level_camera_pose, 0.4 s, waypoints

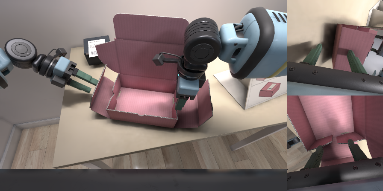R 116 385 256, -1 100 1, 16 -1 99, 67. L -192 403 315, 77 63 -7, 61 -77 -17, 68. Base. Head 0 56. Camera 1273, 0 83 56, 100 0 0
R529596314499600501516499599067 L452601329577563493561423483068 B500500500 E500500

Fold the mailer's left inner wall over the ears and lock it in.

R529599314499600500515501599068 L466597328579561506560427468068 E501500
